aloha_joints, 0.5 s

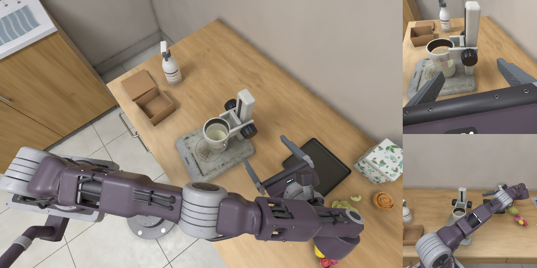R joints 5 82 24 27 31 99 49, 577 169 202, -39 78 -48, 80 55 24, 110. Camera 479 -43 754, -14 40 -90, 98 15 -9
[0.085, 1.438, 0.412, 0.472, 0.548, 1.724, 0.847, 1.00]

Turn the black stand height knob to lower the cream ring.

done
